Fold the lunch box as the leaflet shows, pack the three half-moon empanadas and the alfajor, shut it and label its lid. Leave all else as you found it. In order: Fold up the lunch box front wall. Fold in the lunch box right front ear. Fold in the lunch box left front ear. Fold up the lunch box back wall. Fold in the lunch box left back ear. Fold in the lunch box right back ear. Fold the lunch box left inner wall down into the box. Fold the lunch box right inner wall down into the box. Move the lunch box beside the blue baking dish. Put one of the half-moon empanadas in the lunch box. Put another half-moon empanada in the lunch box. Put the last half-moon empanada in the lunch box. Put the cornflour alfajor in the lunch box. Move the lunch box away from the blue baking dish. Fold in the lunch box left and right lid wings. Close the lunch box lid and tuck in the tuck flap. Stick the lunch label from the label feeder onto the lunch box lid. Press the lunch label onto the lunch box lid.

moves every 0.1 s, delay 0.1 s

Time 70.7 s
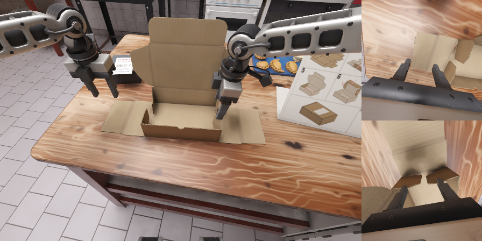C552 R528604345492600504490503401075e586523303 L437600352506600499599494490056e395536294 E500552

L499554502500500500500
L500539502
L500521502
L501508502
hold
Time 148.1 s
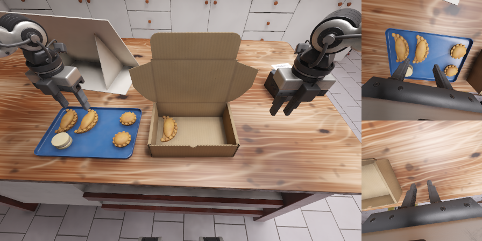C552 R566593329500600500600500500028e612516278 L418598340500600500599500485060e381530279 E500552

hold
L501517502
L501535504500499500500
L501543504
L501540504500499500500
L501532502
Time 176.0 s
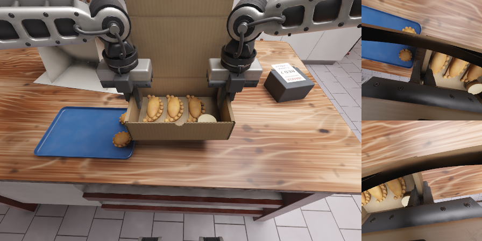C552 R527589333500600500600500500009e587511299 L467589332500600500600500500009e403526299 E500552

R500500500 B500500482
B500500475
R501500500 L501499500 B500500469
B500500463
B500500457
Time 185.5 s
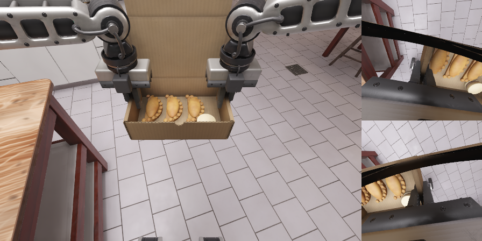C552 R526589333500600500600500501009e588511294 L466589332500600500600500501009e405526298 E500552

B539502559
L501499499 B536502555
R501499499501500500500 B533501549
B530501544
B525501538
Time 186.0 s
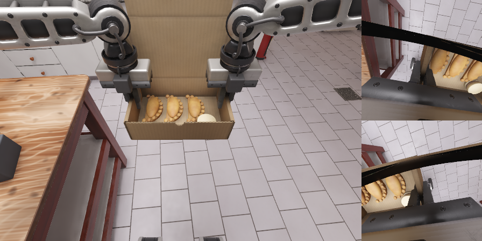C552 R527589333500600500600500501009e588511296 L467589332500600500600500501009e404526298 E500552

B521501532
B517500526
L501499500 B513500520
B509500513
R501499499 B505500506
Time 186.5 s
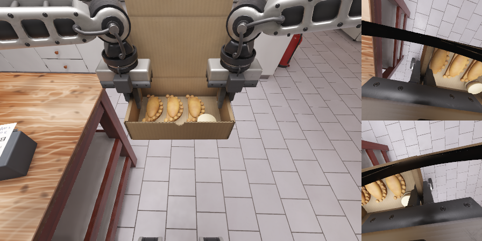C552 R527589333500600500600500501009e587511298 L467589332500600500600500501009e403526299 E500552

hold
hold
hold
hold
hold
B503500504
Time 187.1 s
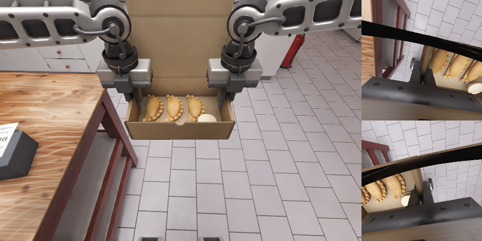C552 R527589333500600500600500501009e587511299 L467589332500600500600500500009e403526299 E500552

B512500515
B523501529
B535501544
R498500502 B544502555
L499500500 B551503564
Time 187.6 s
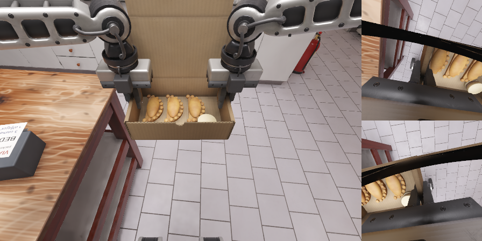C552 R527589333500600500600500501009e587511299 L467589332500600501600500501009e403526299 E500552

L499500500 B555504570
B558504574
B557504573
B554503569
B548503562
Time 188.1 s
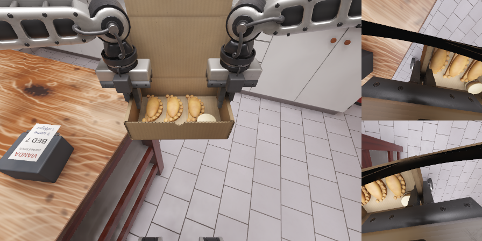C552 R527589333500600500600500501009e586511299 L466589332500600500600500501009e403526298 E500552

B541502552
B531501540
B520501526
R501499498 B509501512
R501499498 L501498499 B501500505
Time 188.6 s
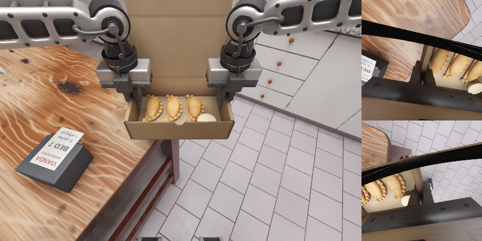C552 R527589332500600500600500501009e586511299 L467589332500600500600500501009e403526298 E500552

B499499509
B499500517
B500500526
L499500500 B501500534
B501500541
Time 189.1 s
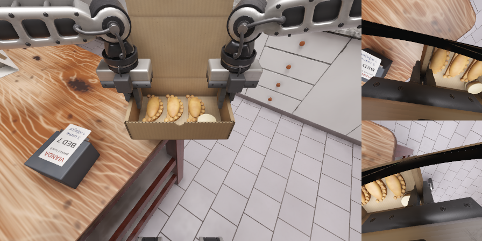C552 R527589333500600500600500501009e587511299 L467589332500600500600500500009e403526299 E500552

R500499500 B500500547
R499499500 L499499499 B500500553
L499499499 B500500560
B500500565
B500500570
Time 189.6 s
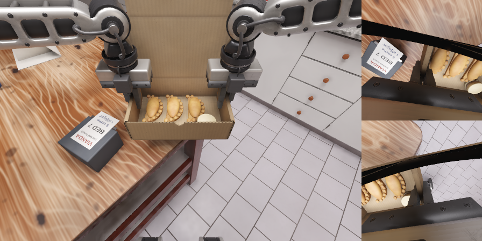C552 R527589333500600500600500501009e586511299 L467589332500600500600500501009e403526299 E500552

B500500574
R499499500 B500500577
B500500580
B500500582
L500499499 B500500584
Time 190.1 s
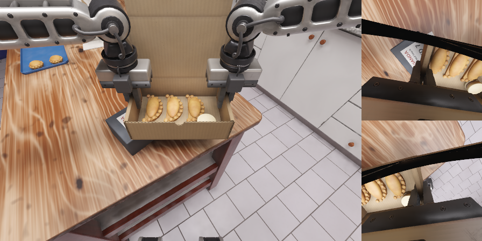C552 R527589333500600500600500501009e586511299 L466589332500600500600500501009e403526299 E500552

B500500584
B500500584
L500499500 B500500583
B500500582
B500500580
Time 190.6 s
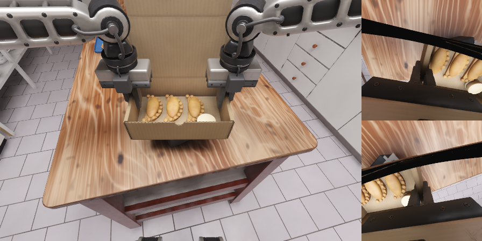C552 R527589333500600500600500501009e586511299 L466589332500600500600500501009e403526299 E500552

B500500577
B500500572
B500500568
B500500563
B500500558
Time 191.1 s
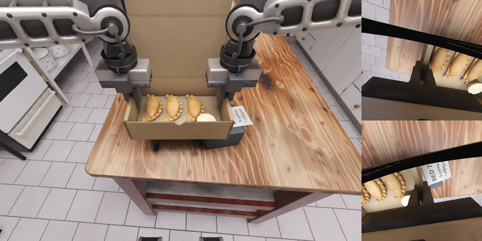C552 R527589333500600500600500501009e586511299 L466589332500600500600500501009e403526299 E500552

R501500500 B500500552
B500500546
L501500500 B500500539
B500500531
B500500523
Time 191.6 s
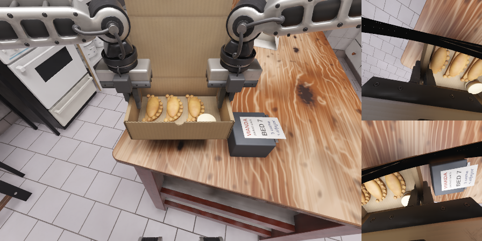C552 R527589333500600500600500501009e587511299 L467589332500600500600500501009e403526299 E500552

R501499499 L501499500 B500500516
B500500508
R501499500
hold
hold
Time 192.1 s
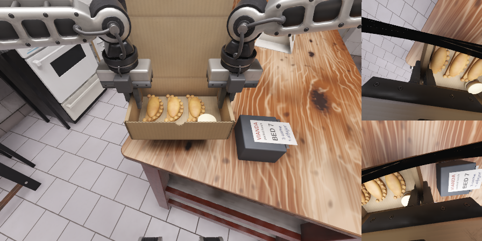C552 R527589333500600500600500500009e587511299 L467589332500600500600500500009e403526299 E500552

hold
R502511500 L502511500
R504524501 L504524501
R505534502 L505534502
R504538502 L504538502
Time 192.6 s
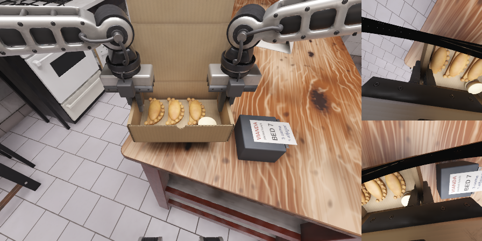C552 R528594333500600500600500501009e587514300 L468594332500600500600500500009e404528300 E500552

R503539501 L503539500
R502535500 L503535500
R502524500 L502524500
R500512500e497504502 L501512500
R500505500e498500501 L500504500
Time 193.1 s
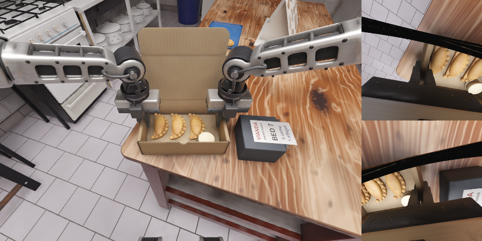C552 R530613333500600500600500501009e585524302 L469613333500600500600500500009e407538301 E500552

Re498500501 L500502500
R500501500 L500501500
hold
hold
L500501500500500500519
hold
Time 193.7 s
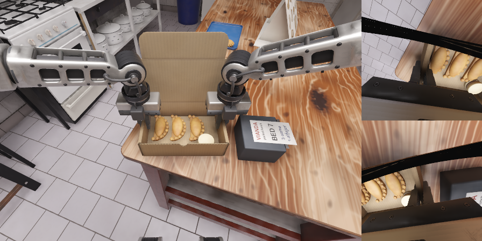C552 R529614333500600500600500501009e585525303 L469614333500600500600500500009e408539301 E500552

hold
hold
L500488498
L500467495
L498455494498496498500
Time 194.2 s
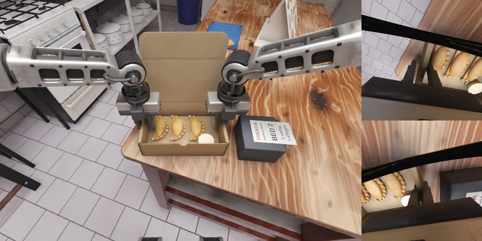C552 R529614333500600500600500501009e585525303 L469613333500600500600500500028e407538301 E500552

L494459493494489494500
L489471493490482490508
L486481494487476487500
L486488496486474486500e477503483
L486490498486474486500e478503482
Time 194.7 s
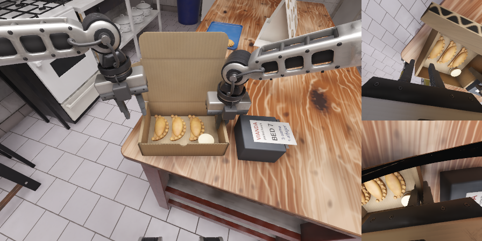C552 R529614333500600500600500501009e585525303 L465595329515598489596488526036e397533295 E500552

R500501500500500500519 L486489500486474487500
L486489502486474487500
R500488498 L488489506486474486500
R500465495 L488490510486474486500
R503454492498506503500 L488490514486475486500
